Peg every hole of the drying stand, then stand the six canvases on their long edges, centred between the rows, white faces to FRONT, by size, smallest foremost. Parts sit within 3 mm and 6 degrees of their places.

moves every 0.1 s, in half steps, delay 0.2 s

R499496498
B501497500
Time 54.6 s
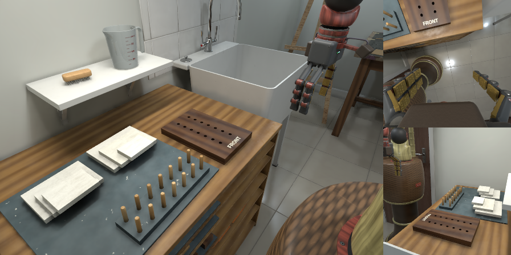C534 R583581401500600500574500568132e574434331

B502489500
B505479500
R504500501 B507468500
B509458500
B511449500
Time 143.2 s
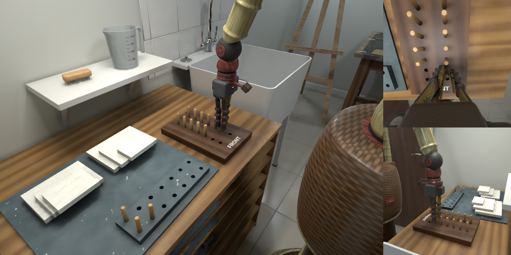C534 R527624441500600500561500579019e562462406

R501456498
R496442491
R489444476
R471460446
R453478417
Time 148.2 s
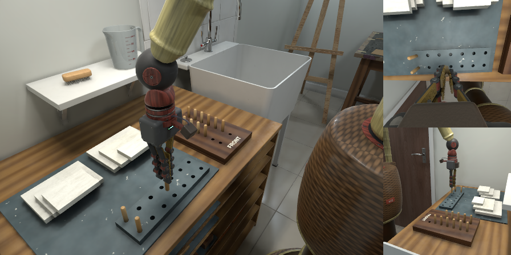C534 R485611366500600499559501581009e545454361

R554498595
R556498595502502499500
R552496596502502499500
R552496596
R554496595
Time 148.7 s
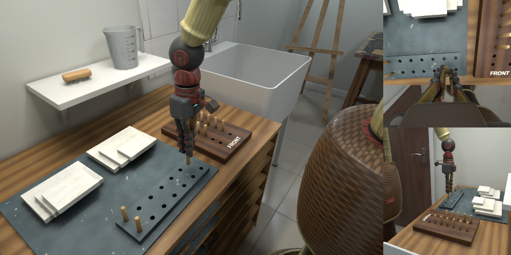C534 R498611392499600499560501580009e552452376

R554498595502502499500
R552500594
R549506590
R544512581
R533522553
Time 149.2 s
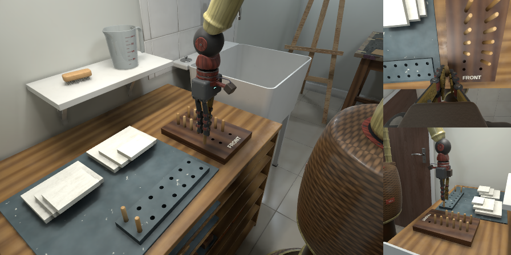C534 R512611417499600499561501579009e559453390

R517530526
R506524509
R503514503
R502510501
R504512499
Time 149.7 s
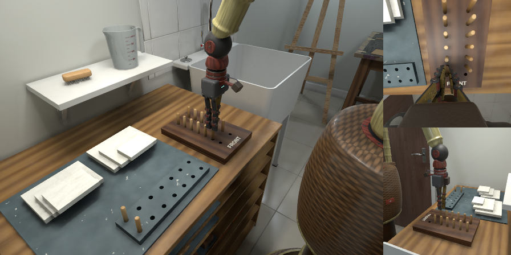C534 R517618427500600500561500579009e558457396

hold
hold
hold
R502496499
R502498499
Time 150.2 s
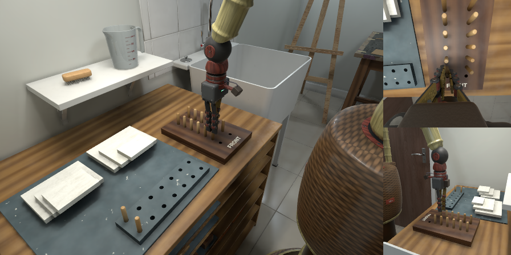C534 R517620427500600500561500579009e558459397

R502506499
R502514499
R502516499
R502510501500502500510
R502504499
hold
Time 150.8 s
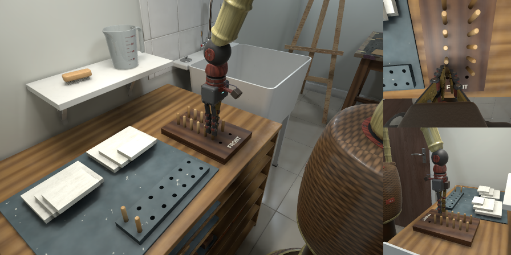C534 R517623427500600500561500579009e556461398

hold
hold
hold
hold
hold
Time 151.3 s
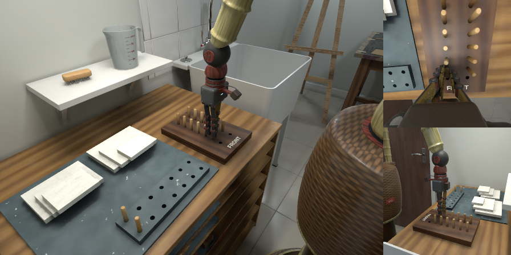C534 R517624427500600500561500579019e556462398

R504492499500500500511
R502474501
R500454500
R493442487
R482442470
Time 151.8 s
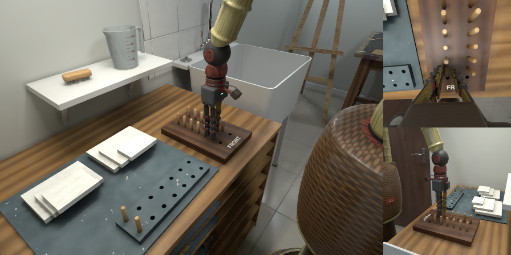C534 R517620427500600500561500579030e558458396

R459460440500498500500
R438482415
R427494397
R424496394
R424496394499498502500
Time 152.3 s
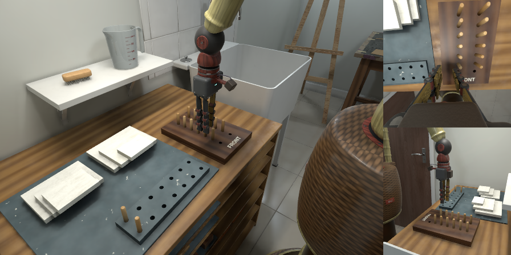C534 R507611413500600500561499579030e554453384

R426496393
R426498393498498501500
R424498392498498501500
R424498392
R424498392499498502500
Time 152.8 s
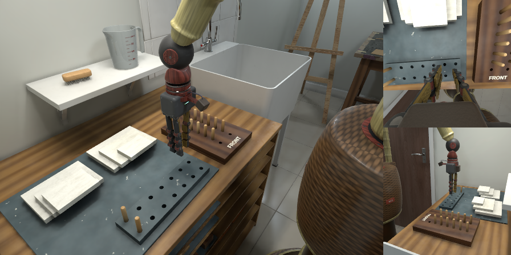C534 R486611384501600501560499580030e544456367

R424498392499496502500
R424500394
R428504401
R437510411
R453514434
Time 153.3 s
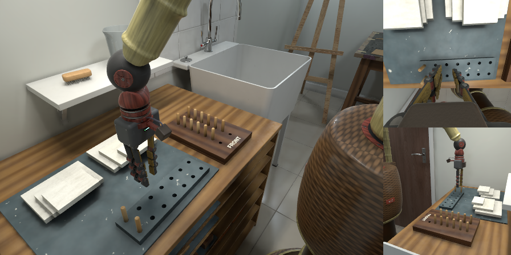C534 R466611355501600501558499581030e534464352

R472516458
R489510482
R498500494
hold
hold
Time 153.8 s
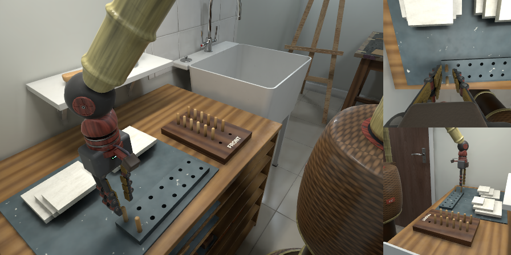C534 R456615342500600501558499581030e529469346

R502514499
R504530499498500501494
R504538499
R502530499
R504516499
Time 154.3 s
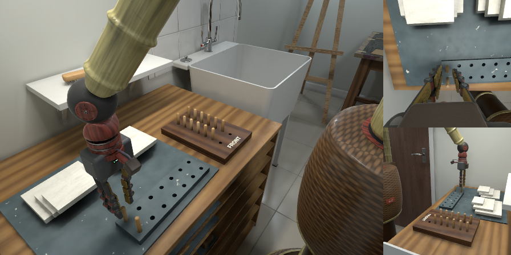C534 R457620342500600500558500581030e527473347

R504504501
hold
R502496499500500500476
R502496499
R502496499
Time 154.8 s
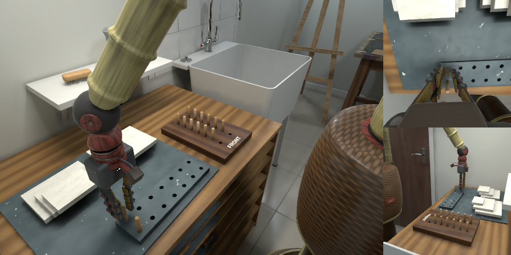C534 R457623342500600500558500581023e526475347

hold
hold
hold
R502492499
R502476499
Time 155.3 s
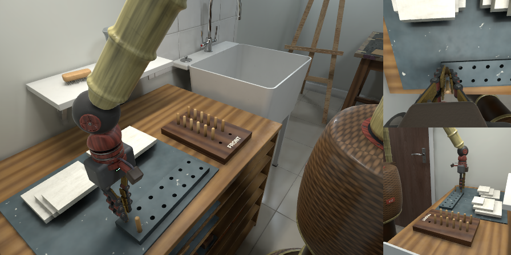C534 R456623342500600500558500581009e526475347

R504458501
R510448508
R519448518
R538460542
R557472566
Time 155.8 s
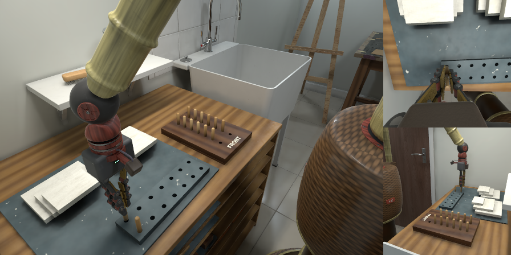C534 R458615343500600500558501581009e530467348

R569486581
R572492584
R574496584
R574496584
R574496584502502499500
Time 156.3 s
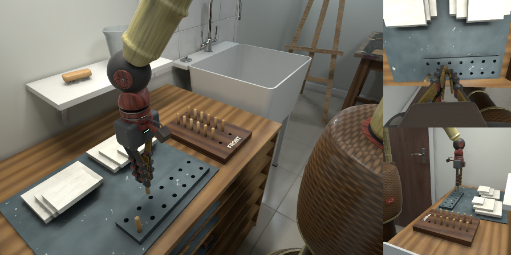C534 R473611362499600499558501581009e540458359

R576498583
R574496584502502499500
R574498584
R574498586
R574496586501502498500
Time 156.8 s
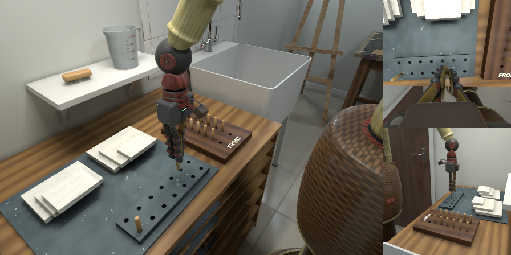C534 R492611385499600499559501581009e549453372

R574496584
R574498584502502499500
R574498586
R574496586
R573496586503502497500
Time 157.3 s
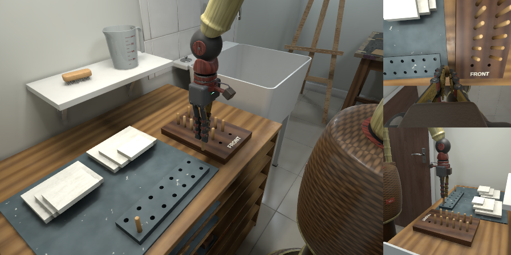C534 R511611408499600499560502580009e560451385

R574500584
R571506580
R565512572502500499500
R544524550
R524530527
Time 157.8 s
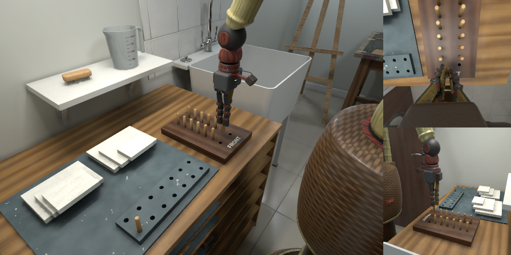C534 R530612430500600499561501579009e569451397

R509524510
R502514501
R502510499
R502512499
hold
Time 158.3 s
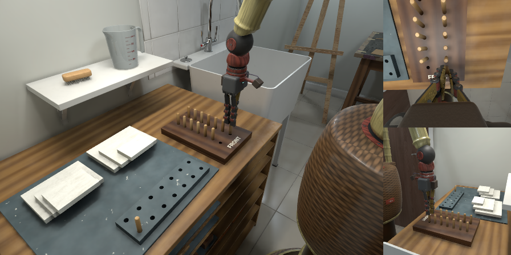C534 R534618436500600500561500579009e568456402

hold
R502496499
hold
R502498499
R502508499
R502516499
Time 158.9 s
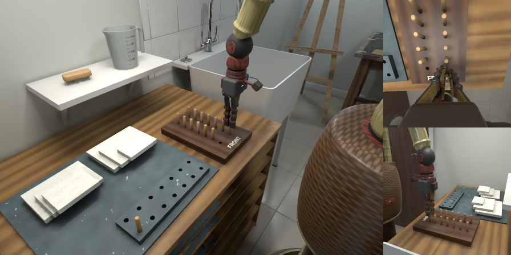C534 R534620436500600500561500579009e567457402

R502516499
R502510499500500500510
R502504499
hold
hold
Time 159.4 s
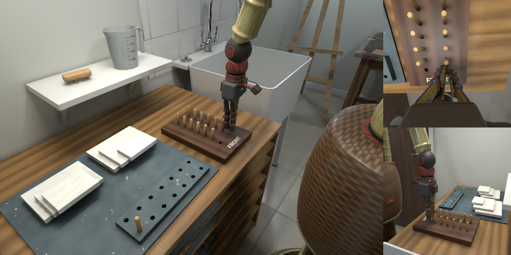C534 R534623436500600500561500579009e566459404

hold
hold
R504492499501500502511
R504474499
R501454498
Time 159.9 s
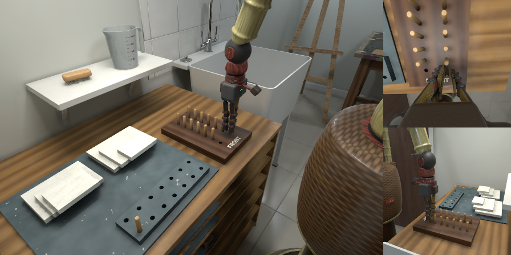C534 R534624436500600500561500579020e566459404

R493442487
R481444468
R459460439
R439480409
R428494393
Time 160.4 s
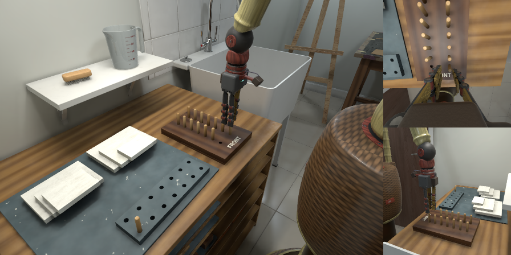C534 R531612431499600501561500579030e568450394

R425498390
R427498389498498501500
R427498389
R427496389496498501500
R427498387496498501500
